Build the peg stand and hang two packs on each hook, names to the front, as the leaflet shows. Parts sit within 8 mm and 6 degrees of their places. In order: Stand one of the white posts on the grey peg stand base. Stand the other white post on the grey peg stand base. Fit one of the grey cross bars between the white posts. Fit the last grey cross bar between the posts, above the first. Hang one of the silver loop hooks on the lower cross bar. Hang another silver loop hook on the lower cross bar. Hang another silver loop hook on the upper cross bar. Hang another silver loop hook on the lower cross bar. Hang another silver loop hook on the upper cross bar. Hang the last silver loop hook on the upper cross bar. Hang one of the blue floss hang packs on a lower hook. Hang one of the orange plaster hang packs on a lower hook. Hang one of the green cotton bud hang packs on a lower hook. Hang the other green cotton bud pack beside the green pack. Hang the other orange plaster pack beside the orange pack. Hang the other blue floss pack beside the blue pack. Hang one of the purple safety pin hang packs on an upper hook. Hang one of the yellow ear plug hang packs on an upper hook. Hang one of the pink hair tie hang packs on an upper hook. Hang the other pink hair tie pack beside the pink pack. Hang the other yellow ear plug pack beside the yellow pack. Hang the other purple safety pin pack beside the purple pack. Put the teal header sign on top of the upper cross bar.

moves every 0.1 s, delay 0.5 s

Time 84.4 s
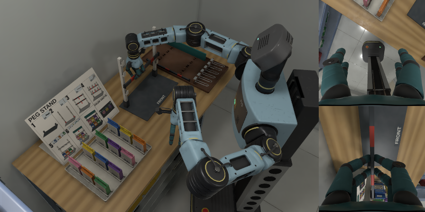C551 R467762519502600502584500446001t518492630i519509630m481510631r481493630e543699523 L516731410495600506508494600112t519566631i519434631m481434631r481566631e532677331

hold
R508500494501500498500
R515501490502501496500
R519504486503501495500
R519507486503502495500
R514506490502501496500
hold
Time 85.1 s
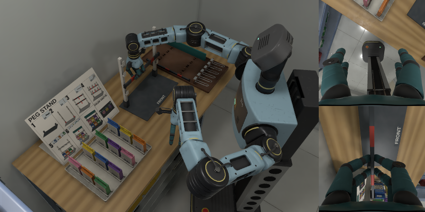C551 R468762519502600502584499446001t518492630i519509630m481510631r481493630e543699523 L517731409495600506508494600112t519566631i519434631m481434631r481566631e532677331

hold
hold
hold
R493500504501500500500
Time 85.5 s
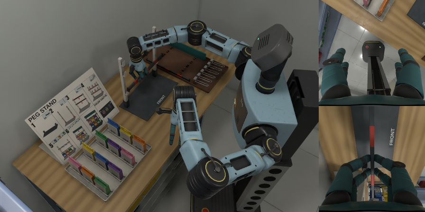C551 R473764515507600505583497445001t518492630i519509630m481510631r481493630e545699525 L517731409495600506508494599112t519566631i519434631m481434631r481566631e532677331

R484502508
R481505510502500501500
R483508508
R490512505
R496515502
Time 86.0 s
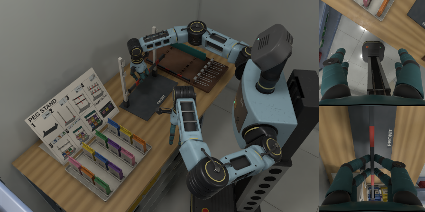C551 R474764515508600505583496445001t518492630i519509630m481510631r481493630e544699525 L516731410495600506508494600112t519566631i519434631m481434631r481566631e532677331

R500518500
R502519500
R502513499
R502508499t500529480m500456462
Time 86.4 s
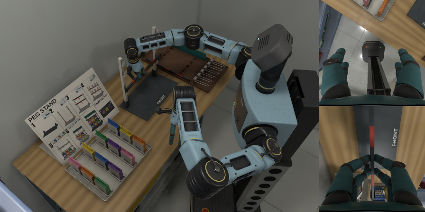C551 R468767518508600506583497445001t518492630i519509630m481510631r481493630e540702518 L516731409495600506508494600112t519566631i519434631m481434631r481566631e532677331

hold
hold
R501500501
R501493501
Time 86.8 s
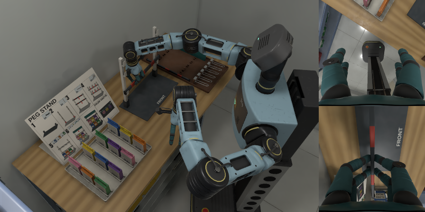C551 R467772518508599507583497445000t518493630i519509630m481510631r481493630e539704517 L517731409495600506508494599112t519566631i519434631m481434631r481566631e532677331

R501487500
R502483500
R503485499
hold
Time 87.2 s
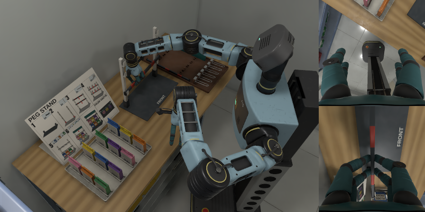C551 R467772518507599508583498445000t518493630i519509630m481510631r481493630e538705516 L517731409495600506508494599112t519566631i519434631m481434631r481566631e532677331

hold
hold
hold
hold
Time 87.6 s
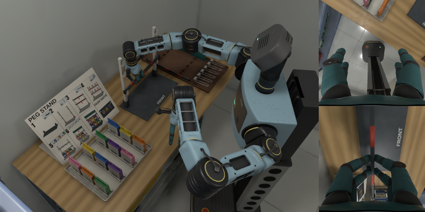C551 R467769518507599507583498445001t518493630i519510630m481510631r481493630e539703518 L516731410495600506508494600112t519566631i519434631m481434631r481566631e532677331

hold
hold
R500499499498499501500
R499501499497498501500
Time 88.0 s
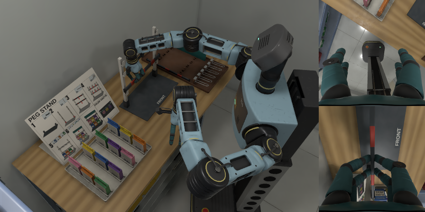C551 R467768518507600507583498445001t518493630i519510630m481510631r481493630e539702518 L517731409495600506508494599112t519566631i519434631m481434631r481566631e532677331

R499506499497498501500e498501496
R501511499
R501515499
R502516499
R502512499
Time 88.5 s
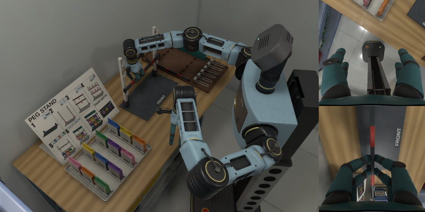C551 R467768518507600506583498445001t518493630i519510630m481510631r481493630e540702518 L517731409495600506508494599112t519566631i519434631m481434631r481566631e532677331

hold
hold
hold
hold
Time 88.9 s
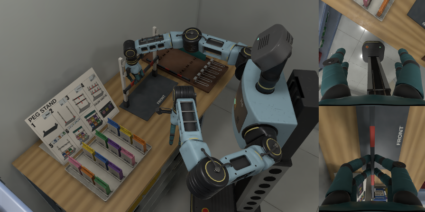C551 R466771518506600503584497446001t518493630i519510630m481510631r481493630e539703518 L516731409495600506508494600112t519566631i519434631m481434631r481566631e532677331

hold
R501500500500500500500t500516492i500476486m500474484r500525485
Rt500499500i500499500m500499500r500499500
Rt500498500i500502500m500502500r500498500
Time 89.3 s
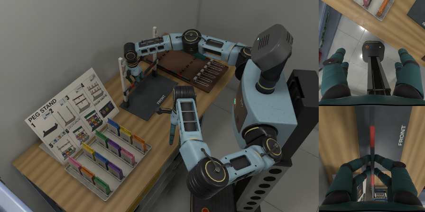C551 R466774518506600503584497446001t518493630i519510630m481510631r481493630e539705517 L517731409495600506508494599112t519566631i519434631m481434631r481566631e532677331

R502501499t500496500i500504500m500504500r500496500
Rt500491500i500509500m500509500r500491500
Rt500489500i500510500m500510499r500489500
Rt500492501i500506501m500506500r500492501
Rt500497501
hold
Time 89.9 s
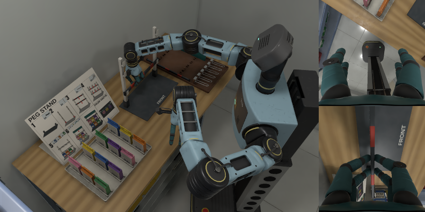C551 R466774518506600503584497446005t518490630i519511631m481512631r481490630e539705517 L517731409495600506508494599112t519566631i519434631m481434631r481566631e532677331

hold
R502493499
R502483499
R510473501500502500500
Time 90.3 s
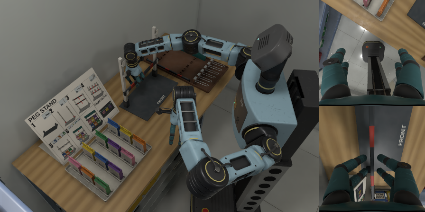C551 R466775518506600503584497446025t518480631i519521631m481521631r481480631e539705517 L517731409495600506508494599112t519566631i519434631m481434631r481566631e532677331

R524467504500505500500
R543467508500509500500
R560470512500514499500
R571476518500519499500e560485552
R575481523500524499500e563491546
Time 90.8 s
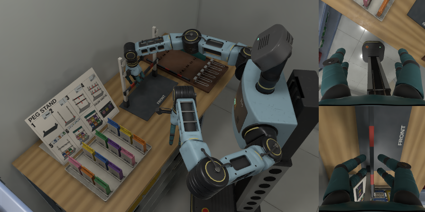C551 R466772518506600503584497446024t518480631i519521631m481521631r481480631e540703519 L516731409495600506508494599112t519566631i519434631m481434631r481566631e532677331

R574487530500528499500e566497539
R571492537500532498500
R566499546500535498500
R560506553501539499500
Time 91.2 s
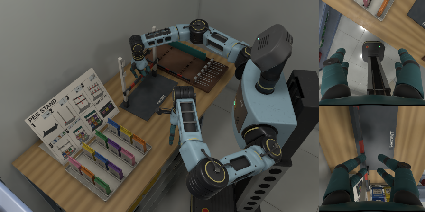C551 R477763520505600503580498439024t518480631i519521631m481521631r481480631e550698531 L516731409495600506508494599112t519566631i519434631m481434631r481566631e532677330

R552515559501542499500
R542523563501544500500
R530531566502546501500
R517538566502547502500
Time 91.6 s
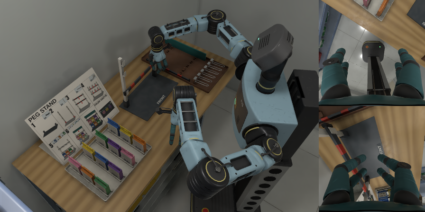C551 R501757530505600502558499419024t518480631i519521631m481521631r481480631e572696546 L517731410495600506508494599112t519566631i519434631m481434631r481566631e532677331

R502545560502546502500
R486551551502543503500
R476549536503537504500
R472540520503528504500e458503493
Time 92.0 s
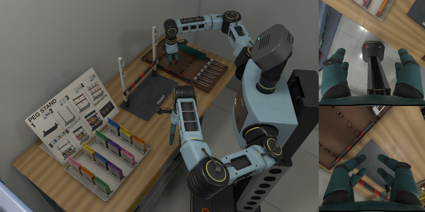C551 R519762551506600499510499401024t518480631i519521631m481521631r481480631e594702551 L517731410495600506508494599112t519566631i519434631m481434631r481566631e532677331

R478527507503518504500
R487513501502509503500
hold
hold
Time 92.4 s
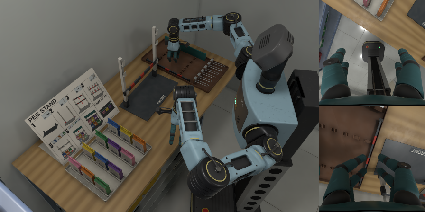C551 R519778570504600498460499408024t518480631i519521631m481521631r481480631e587704550 L517731410495600506508494600112t519566631i519434631m481434631r481566631e532677330

hold
hold
hold
hold
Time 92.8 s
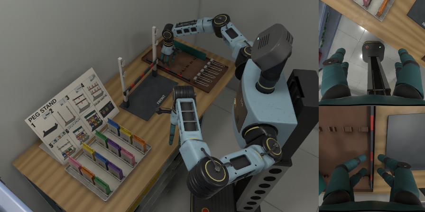C551 R512787574501600499442500418024t518480631i519521631m481521631r481480631e580704548 L516731410495600506508494600112t519566631i519434631m481434631r481566631e532677330

R500499499
R500498499
hold
hold
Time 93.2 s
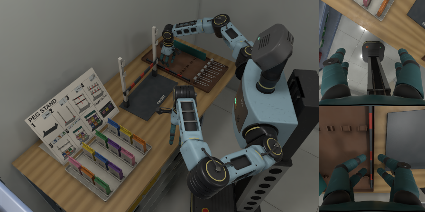C551 R512787574500600500442499419024t518480631i519521631m481521631r481480631e579704548 L517731410495600506508494600112t519566631i519434631m481434631r481566631e532677331

hold
R502510500495500503500t500501500i500498500m500498500r500501500
R503521502490501506500t500506498i500490497m500490497r500509497
R504527503490501507500t500503500i500496500m500496500r500503500
R503526503492501507500t500508498i500488496m500488496r500512496
R502522501t500499501i500501501m500501501r500498501
R501519499i500503501m500503501r500498501
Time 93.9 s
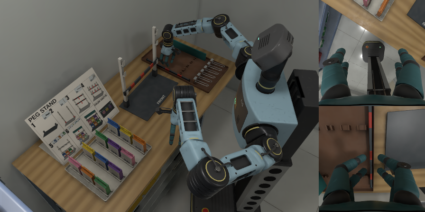C551 R511787574499600499442498419024t518480631i519520631m481520631r481480631e579705548 L517731410495600506508494600112t519566631i519434631m481434631r481566631e532677331

R501515498t500497501
R501511499i500503501m500503501
R501506499
hold
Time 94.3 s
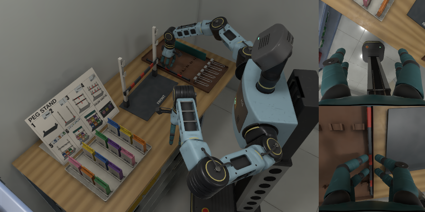C551 R512796575492599488441486420008t518487630i519511629m481511629r481488629e577709547 L517731410495600506508494600112t519566631i519434631m481434631r481566631e532677331

R501500499
hold
hold
Rt500505500i500495500m500495500r500504500
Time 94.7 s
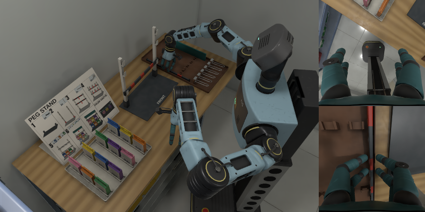C551 R512801575491599488442485420016t518484631i519516631m481516631r481484631e576710547 L517731410495600506508494599112t519566631i519434631m481434631r481566631e532677330

hold
Rt500505500i500495500m500495500r500505500
Rt500505500i500495500m500495500r500505500
Rt501500500i500495500m500495500r500504500
Rt500499500i500497500m500499500r500502500
Rt500512494i500482491m500482491r500517491
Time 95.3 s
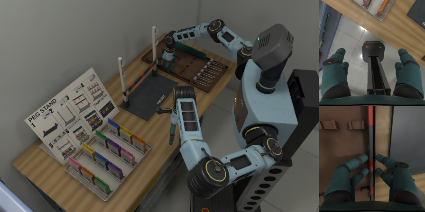C551 R512801575491599488442485420012t518486631i519515631m481515631r481485631e576711546 L517731410495600506508494600112t519566631i519434631m481434631r481566631e532677331

Rt500525486i500466477m500467477r500534477
Rt500532478i500458462m500458463r500543463
Rt500530479i500459463m500459464r500541464
Rt500529480r500541465
Ri500459464m500460465
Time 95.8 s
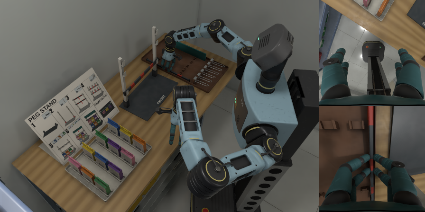C551 R512801575491599488442485420004t519489631i519509631m481510631r481489631e576711546 L517731410495600506508494600112t519566631i519434631m481434631r481566631e532677331

hold
hold
hold
hold
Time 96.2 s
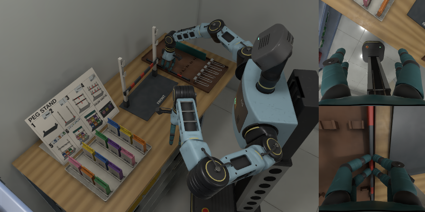C551 R512801575491599488442485420000t519491630i519508631m481508630r481491630e576711547 L517731410495600506508494600112t519566631i519434631m481434631r481566631e532677331

R501496499
R501491499
R501484499
R501481499t500523484i500465468m500467471r500537468
R500475499t500523485i500465469m500467472r500536469
R501470499t500497504i500500502m500503504r500501502
R501473498
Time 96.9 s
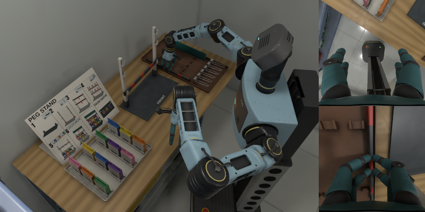C551 R512800575491599488442485420000t519496627i519504628m481502627r481495629e576710547 L517731409495600506508494599112t519566631i519434631m481434631r481566631e532677331

R501482498t500499503m500502503r500502501
Rt500502499i500496498m500498499r500505498
Rt500516492i500476486m500477487r500524486
Rt500526483i500462470m500463471r500538470
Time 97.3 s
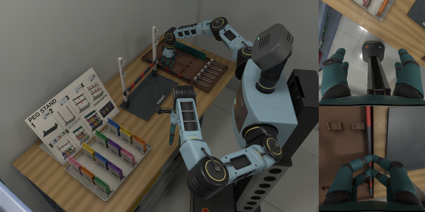C551 R512793575491599488442485420000t519495628i519505629m481503628r481493630e579708548 L516731410495600506508494600112t519566631i519434631m481434631r481566631e532677331

R501499499t500519489i500470480m500471481r500530480
Rt500512493i500479487m500480488r500522487
Rt500509494i500483489m500484490r500517489
Rt500498498i500497496m500498496r500504495
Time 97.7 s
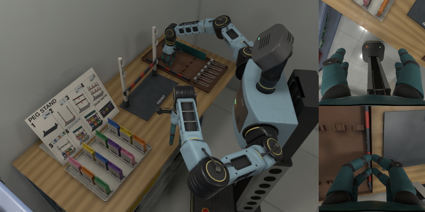C551 R512789575491599488442485420000t519493631i519506631m481506631r481493631e581706549 L517731410495600506508494600112t519566631i519434631m481434631r481566631e532677331

Rt500488501i500512500m500512500r500489500
Rt500485502i500517501m500516501r500485501
Rt500489502i500514502
Rm500508501r500492501
hold
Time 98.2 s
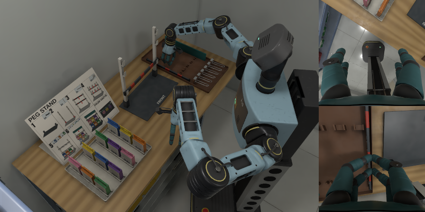C551 R512789575491599488442485420000t519493629i519505630m481505630r481494630e581706549 L517731410495600506508494600112t519566631i519434631m481434631r481566631e532677330

Rt500501500i500501500m500500501r500499500
R502503500498500502500i500499500m500499500r500501500
R503510501495500504500i500499500
R504516502493500506500
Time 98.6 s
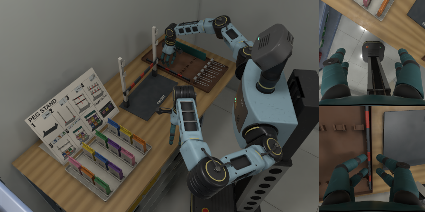C551 R512789575491599488442485420022t519480631i519518631m481519631r481481631e581706549 L517731410495600506508494600112t519566631i519434631m481434631r481566631e532677331

R504518503493500506500m500499500r500501500
R503518503494500505500
R502517501t500501500i500499500m500499500r500501500
R502515500m500499500
R502514499
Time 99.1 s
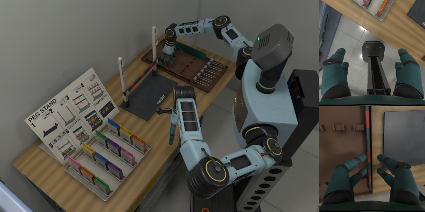C551 R512791575489598485442481421022t519481631i519519631m481520631r481481631e580708548 L517731410495600506508494599112t519566631i519434631m481434631r481566631e532677331

R501511499
R501509499
R501507499
R501506499
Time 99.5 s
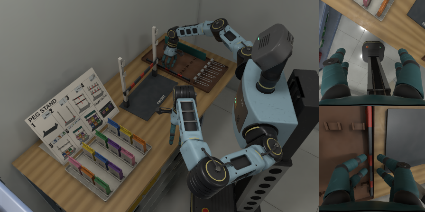C551 R513796576484596479443473422021t519481631i519519631m481519631r481481631e579711548 L517731410495600506508494600112t519566631i519434631m481434631r481566631e532677330

R501504498
R501502499
hold
hold
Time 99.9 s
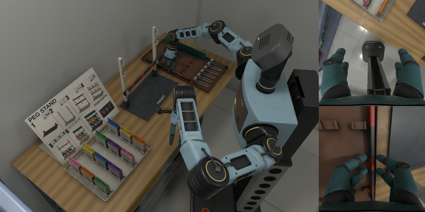C551 R513801576484596478443473422020t519482631i519518631m481518631r481482631e577713547 L517731410495600506508494600112t519566631i519434631m481434631r481566631e532677330

hold
hold
hold
hold
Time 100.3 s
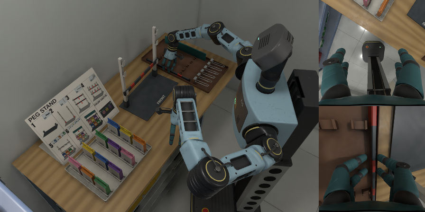C551 R513803576484596478443473422020t519482631i519518631m481518631r481482631e576714546 L517731409495600506508494599112t519566631i519434631m481434631r481566631e532677330

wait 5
Rm500499501
Ri500500501
hold
hold
hold
R501500499500500500500
Rt500504500i500498499m500493499r500505500
R501499499
Rt500505500m500493499r500505500
R502499500t499505500m500493499r500505500
R502499500t499505500r500505500
R502499501t500505500i500500501m500498499r500505500
Rt500505500i500501500r500505500
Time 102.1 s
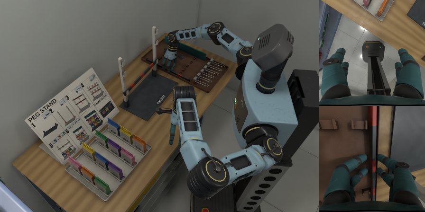C551 R513803576484596478443473422018t519484631i519518631m481517632r481484631e576714546 L517731410495600506508494600112t519566631i519434631m481434631r481566631e532677331

R501499500t500505500r500505500
R501499499t500501499i500496499m500495498r500503499
Rt500506497i500487496m500484494r500511495
Rt500511493i500479491m500476489r500518489
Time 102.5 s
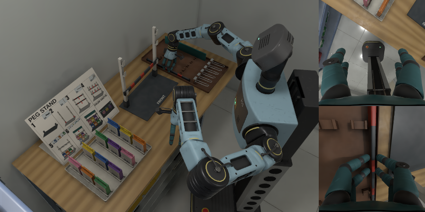C551 R513802576484596478443473422011t518490631i519517631m481513632r481489631e576714546 L517731409495600506508494600112t519566631i519434631m481434631r481566631e532677331

Rt500514492i500477489m500473486r500522486
Rt500513493i500479490r500521488
Rt500512494m500475487r500520488
hold
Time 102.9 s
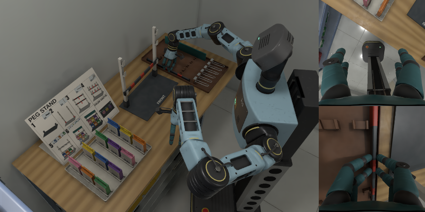C551 R513802576484596478443473422007t518493631i519517631m481515632r481493631e576714546 L517731410495600506508494600112t519566631i519434631m481434631r481566631e532677331

hold
hold
hold
hold
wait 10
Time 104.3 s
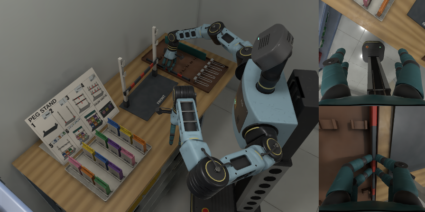C551 R513802576484596478443473422002t518495630i519513630m481513631r481495630e576714546 L517731410495600506508494600112t519566631i519434631m481434631r481566631e532677331

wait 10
R502495500
R502491500
R502487500t500511495i500479489m500474486r500519489
R501484499
R501481498
R500477498
R500474498t500512494i500481491m500477488r500521488
R501475499
R501481499
